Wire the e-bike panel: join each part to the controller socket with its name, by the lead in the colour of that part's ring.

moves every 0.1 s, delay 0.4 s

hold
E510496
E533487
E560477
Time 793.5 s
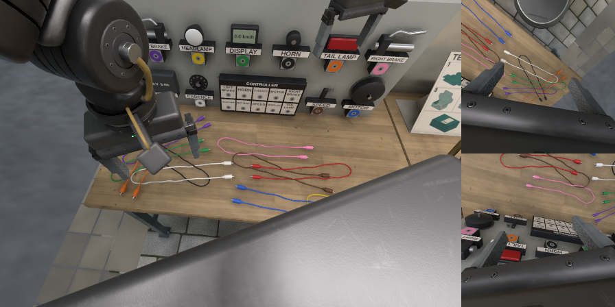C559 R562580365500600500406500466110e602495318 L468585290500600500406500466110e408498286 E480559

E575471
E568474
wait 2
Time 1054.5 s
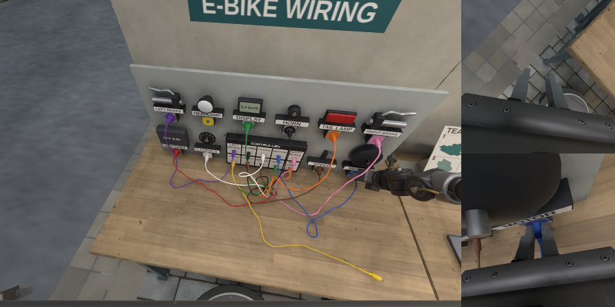C551 R628691365492579560596522484013e637586284 L359670262483590540592500539028e338552227 E500552

R498499500
R499498493
R498496484
R497490469
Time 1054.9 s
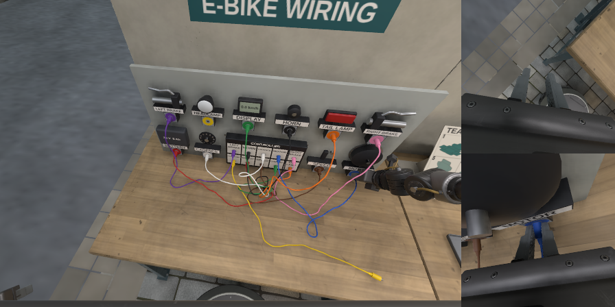C551 R628691366492579560596522484020e637586285 L359670262483590540592500539028e338552227 E500552

R496484457
R495481446
R493481442
R492485439495507500500
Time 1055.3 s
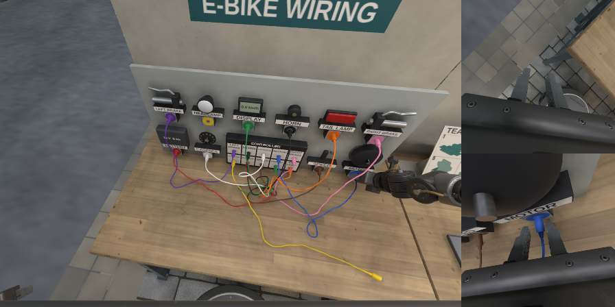C551 R627690362492579560596522484028e639585282 L360670262483590540592500539028e338552226 E500552

R492489441489515500500e514480473
R492494447483521501500e507484489
R493497454481523503500
R493499460480526504500
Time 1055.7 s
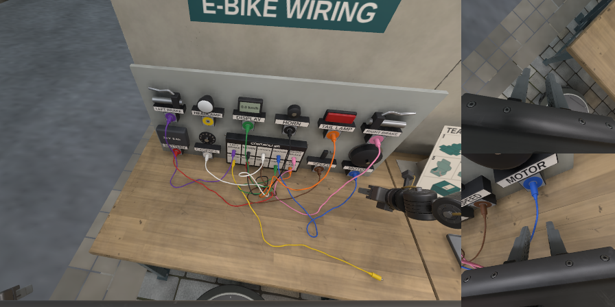C551 R625682340493580560596522483028e649577268 L360670262483590540592500539028e338552227 E500552

R492500462481527505500
R491501464482529505500
R490502465484532506500
R489503468488534505500
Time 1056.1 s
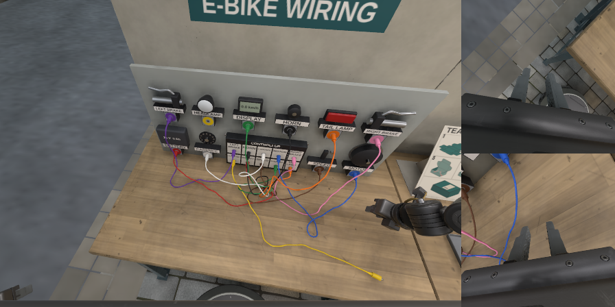C551 R622679319505591541586517452028e653571261 L360670262483590540592500539028e338552227 E500552

R488504470491535503500e491505518
R489504474494534499500
R490504478496533496500
R491505480498530492500
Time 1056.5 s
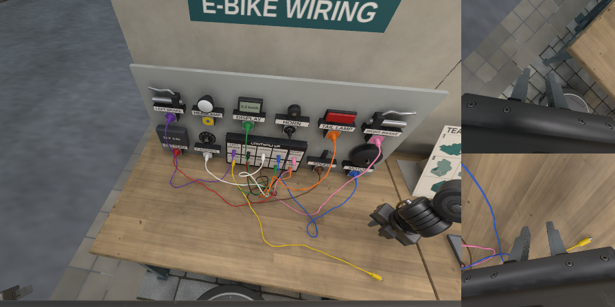C551 R618680305509598517558508419028e651570265 L360670262483590540592500539028e338552227 E500552

R492506482499528490500
R494506483498525488500
R495505484497524487500
R495506483496524484500e459517549
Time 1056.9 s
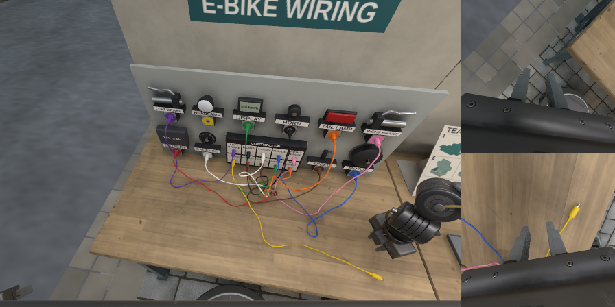C551 R613681295516599504515502401028e648573272 L360670262483590540592500539028e338552227 E500552

R496508481495524482500e450514554
R498510481494522481500e446516549
R499513480493519482500e449520537
R501515484494512487500e463518522
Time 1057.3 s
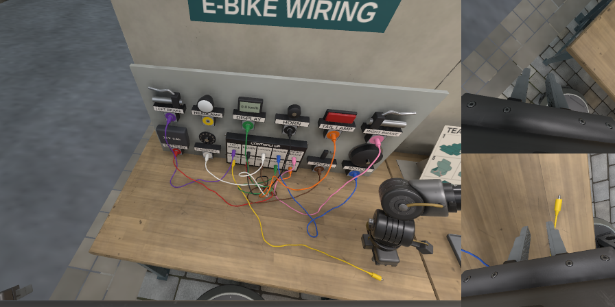C551 R611684288532595493481499402028e639580285 L360670262483590540592500539028e338552227 E500552

R503514490497505493500e478513510
R503509495e491506503
R502504498
hold
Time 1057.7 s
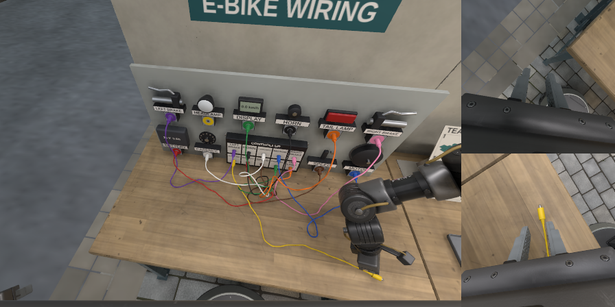C551 R610688280549583475454500411028e619587303 L360670262483590540592500539028e339552226 E500552

hold
hold
R506509497
R513519494500499500500
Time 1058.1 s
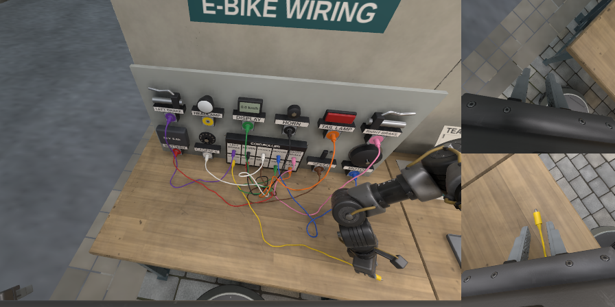C551 R611692278552581472452500412028e613590306 L359670262483590540592500539028e338552227 E500552

R515523492
R513520493
R509513496
R505508497e505506493
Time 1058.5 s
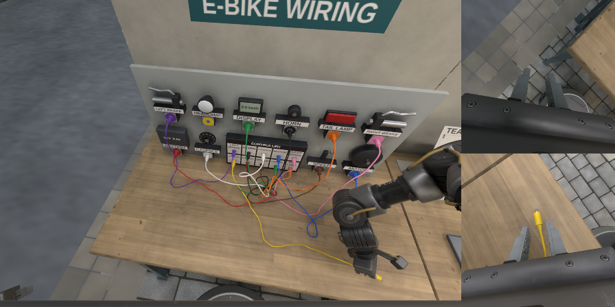C551 R612694277552581472452500412028e614591306 L360670262483590540592500539028e338552227 E500552

Re505505493
R501502499
hold
hold
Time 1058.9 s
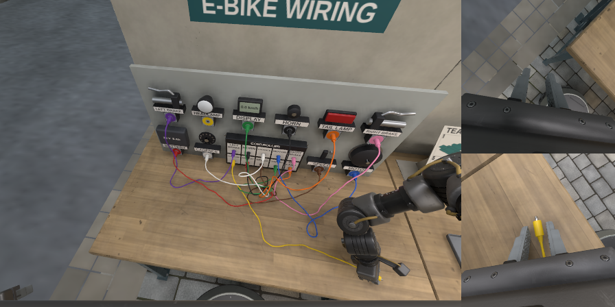C551 R617701275552581473453500412028e615596302 L360670262483590540592500539028e338552227 E500552

hold
R500499500500500500472
hold
hold
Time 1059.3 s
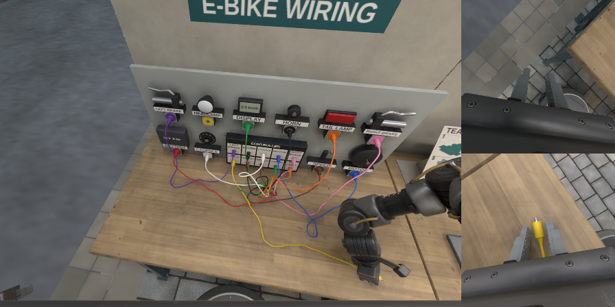C551 R617702275552581473453500412028e617597300 L360670262483590540592500539028e338552227 E500552

hold
hold
hold
hold
hold
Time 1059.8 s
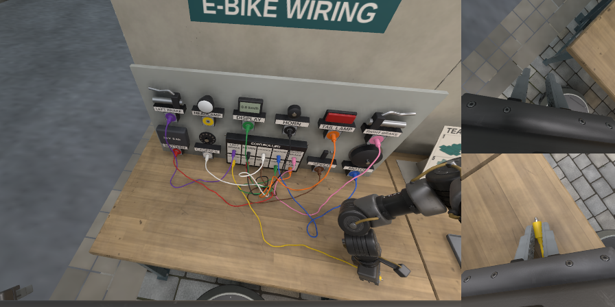C551 R617701275552581473453500412014e617597300 L360670262483590540592500539028e338552227 E500552

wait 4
R498493500
R495483502500500501500
R488469506500500503500
R479458509500500505500
R468452513501500508500e502461517
R459451516501500512500e500456518
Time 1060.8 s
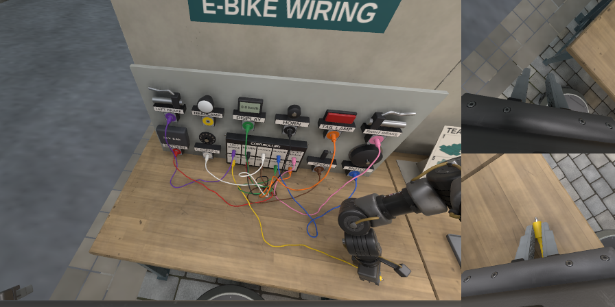C551 R617700275552581473453500412013e617596300 L360670262483590540592500539028e338552227 E500552

R451454519501497516500e500458514
R446459520501493518500e500465510
R443464520501488519500e494471511
R441468520501485519500e488475513
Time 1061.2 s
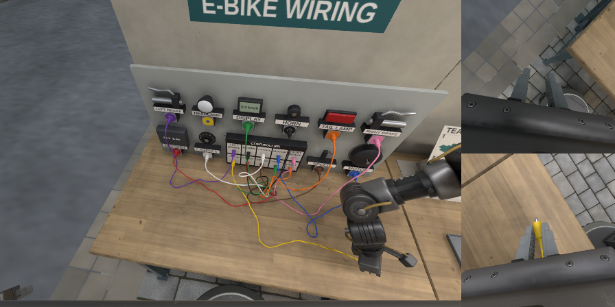C551 R609686278546585474453498412013e619585304 L359670262483590540592500539028e338552227 E500552

R438470521500482518500
R437472521499480517500
R437473522498478515500
R439475522498478512500
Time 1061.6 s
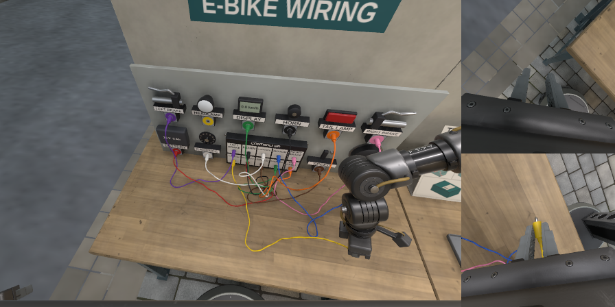C551 R585667287525595480466489407013e619570309 L360670262483590540592500539028e338552227 E500552

R439477523498477510500e455480523
R440479524498476508500e448471522
R440479526500474506500e440469519
R441480528502473504500e439474515
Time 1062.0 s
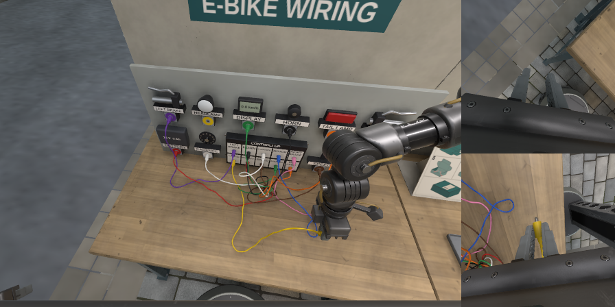C551 R560655296509598483497483401013e610562316 L360670262483590540592500539028e338552226 E500552

R442482530504473501500e439479512
R444484533506473500500e435481506
R446486537509472499500
R447487540512471499500
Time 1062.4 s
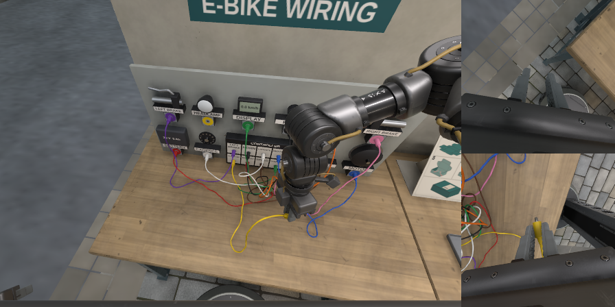C551 R536647306505599484533483407013e589552325 L360670262483590540592500539028e338552226 E500552

R448488545515472499500
R450490549518472500500
R453493553520473501500
R456494557522475503500
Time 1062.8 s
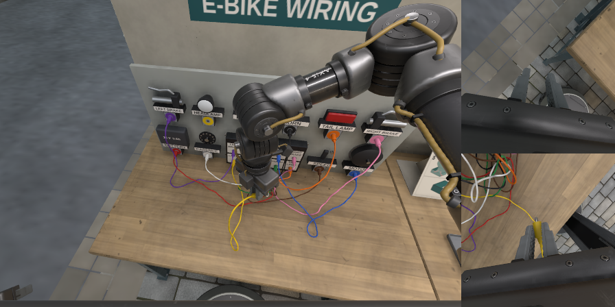C551 R514640320510599495566490425013e563543328 L360670262483590540592500539028e338552226 E500552

R461497560522478504500
R465499564522480506500
R470501566521486507500
R476502567519492508500e501524504
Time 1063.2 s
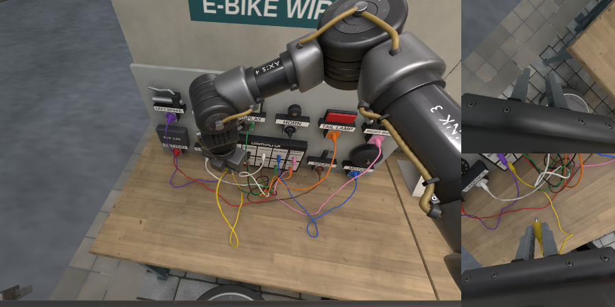C551 R493637340507597523589504455013e543539325 L360670262483590540592500539028e339552227 E500552

R485504561515497506500e500528504
R492505552511500504500e500527502
R497504536506501503500e499520502
R500502521503501502500
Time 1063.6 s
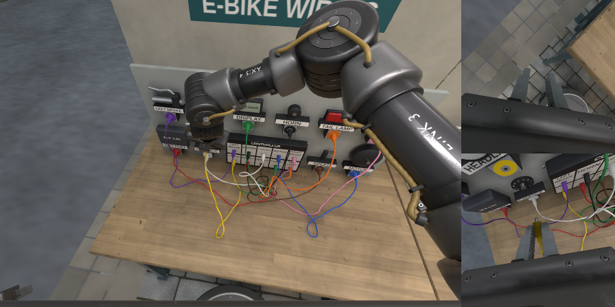C551 R479636365491587549596520481013e536542324 L360670262483590540592500539028e338552226 E500552

R502501510
hold
hold
hold
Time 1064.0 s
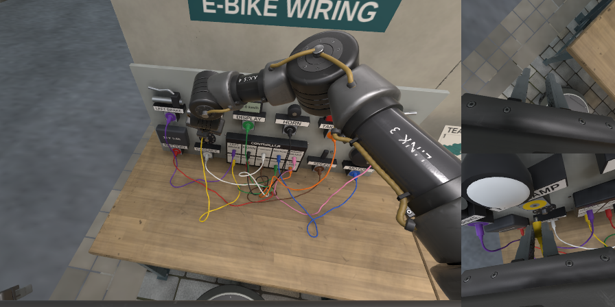C551 R475638383487580559595527486013e535551324 L360670262483590540592500539028e338552226 E500552

R501500500
hold
hold
hold
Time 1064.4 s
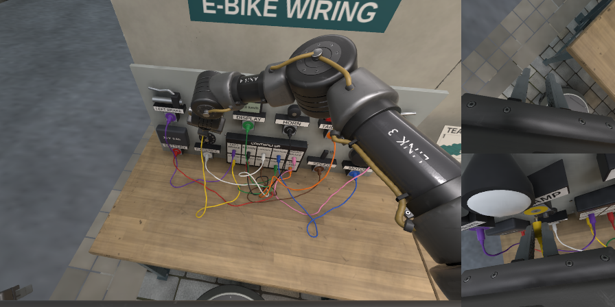C551 R475638385486579560595527485013e535553325 L360670262483590540592500539028e338552227 E500552

R501500503
R502500506
R502500508
R502500509
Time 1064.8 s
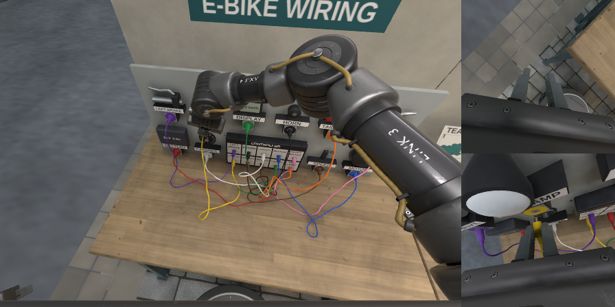C551 R475638385487579560595527485013e536553325 L360670262483590540592500539028e338552226 E500552

R501500509
R501500510
R501500513
R502500516
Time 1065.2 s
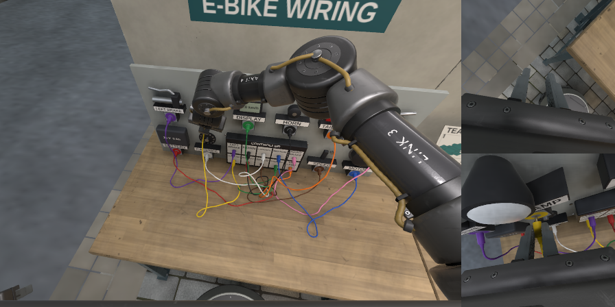C551 R476638387487579560595527485013e536553325 L360670262483590540592500539028e338552226 E500552

R502500516
R501500512e502505502
R501499505e507506503
R500499500
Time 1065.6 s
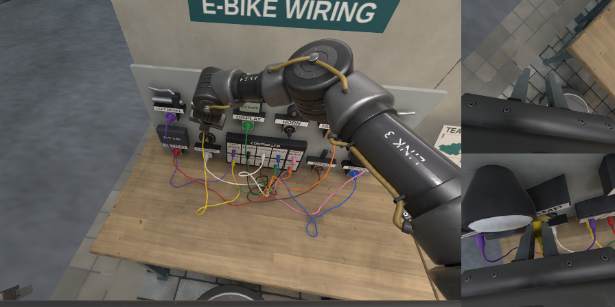C551 R476638390487580558595527485013e534554326 L360670262483590540592500539028e338552228 E500552

R499499498
hold
hold
hold
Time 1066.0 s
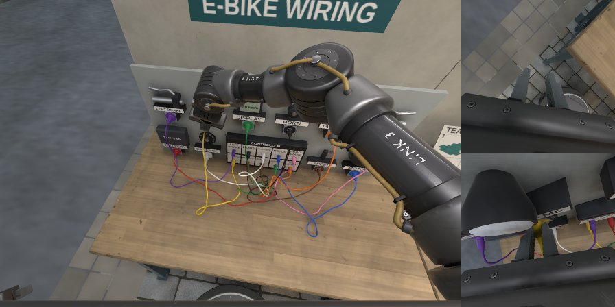C551 R476638390487580558595527485013e535556325 L360670262483590540592500539028e338552227 E500552

hold
R500499500500500500515
hold
R500499501
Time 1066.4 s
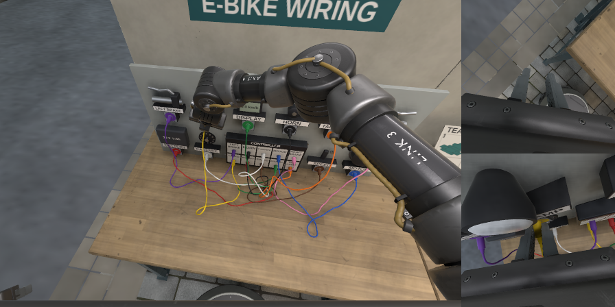C551 R476638389487579560595527485013e536556325 L360669262483590540592500539028e338551226 E500552

R500500499
R499501492
R499500483
R501498468498500500500
R504496456496499499500
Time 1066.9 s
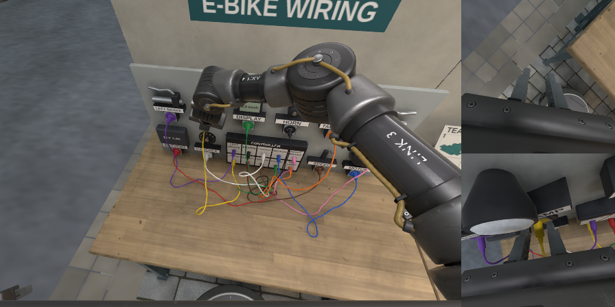C551 R476637389487579560595527485028e536555325 L360669262483590540592500539028e338552226 E500552

R510495444492499497500
R518496440489499495500e511483502
R531501445488501496500
R543507453488504498500
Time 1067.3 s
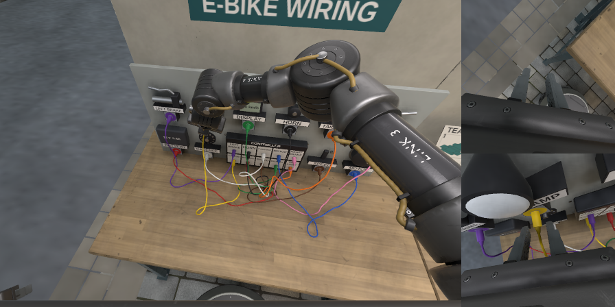C551 R476637383487580559595527485028e538554325 L360670262483590540592500539028e338552226 E500552

R554511459488506500500
R558512464489506501500
R562512466489506501500e555501502
R562511468490506500500
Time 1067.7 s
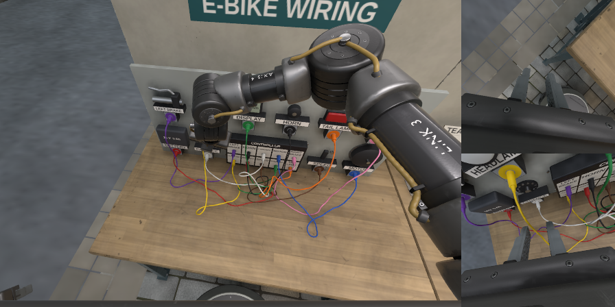C551 R481636363489586550596522484028e544549327 L360670262483590540592500539028e338552227 E500552

R562510469490506500500
R561510469491507500500
R562509470492507500500
R564509471492507499500
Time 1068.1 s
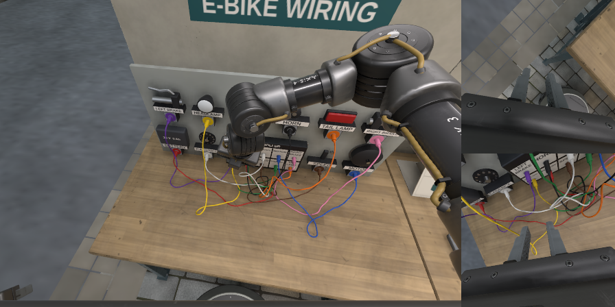C551 R501640347492592538595519474028e564550328 L360670262483590540592500539028e338552226 E500552

R564509472493507499500e558502480
R562509471494507499500
R561508471495506499500
R560507472496506499500
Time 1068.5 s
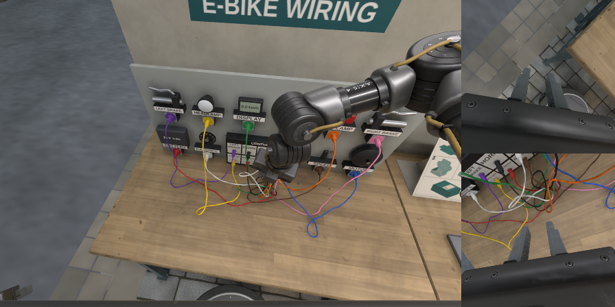C551 R529644333494596526591516462028e587551326 L360670262483590540592500539028e338552226 E500552

R560507472496507498500
R560508472497507497500e551503459
R560508472497507497500e548503455 Le500501501
R558507473498507497500e547503451
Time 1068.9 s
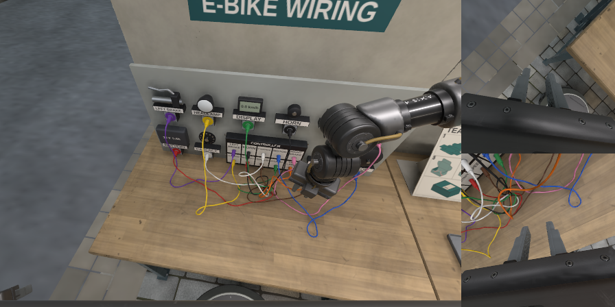C551 R554647322497598519587511453028e610553316 L360670262483590540592500539028e338552226 E500552

R558509471498508497500e545506445
R557506472499508497500
R552508473499508496500
R545506476499507496500
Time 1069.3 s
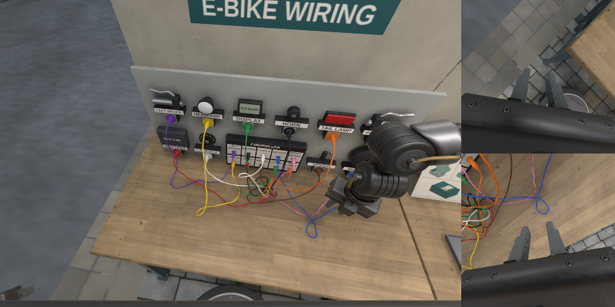C551 R578652311502599515583507445028e631557300 L359671262483590540592500539028e338553227 E500551

R531505483499505497500
R519503490500504499500
R508501496
hold
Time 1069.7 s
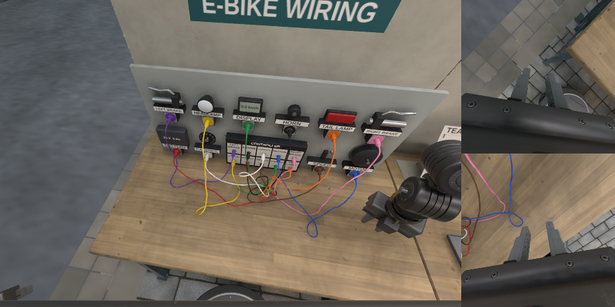C551 R600654300507599512576502436028e647557277 L360670262483590540592500539028e338552227 E500552

R500500500
hold
hold
hold
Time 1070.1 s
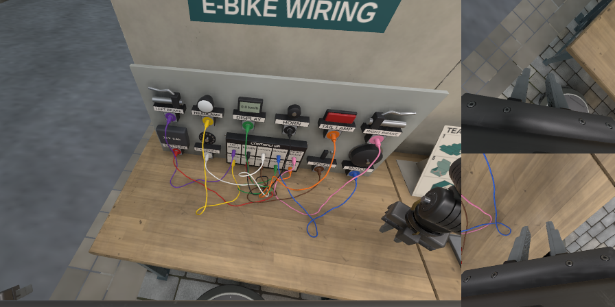C551 R610655295510599511573501431028e652559265 L360670262483590540592500539028e338552227 E500552

hold
hold
hold
hold
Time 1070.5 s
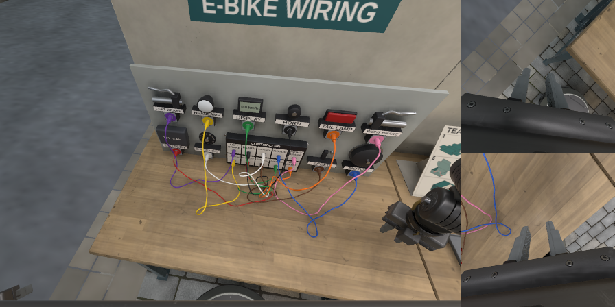C551 R610655295510599511573501431028e652559265 L360670262483590540592500539028e338552226 E500552

hold
hold
hold
hold
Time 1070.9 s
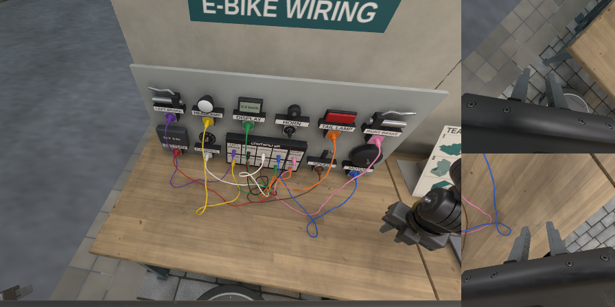C551 R610655295510599511573500431028e652559265 L360670262483590540592500539028e338552227 E500552

hold
hold
hold
hold
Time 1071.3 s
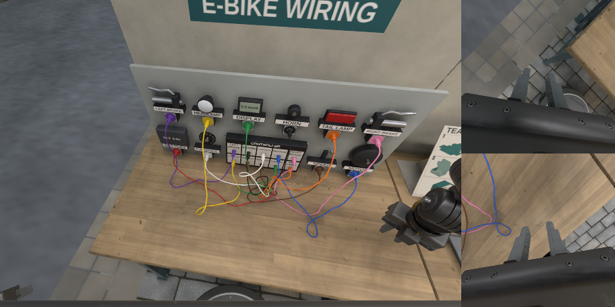C551 R610655295510599511573500431028e652559265 L360670262483590540592500539028e338552227 E500552

done
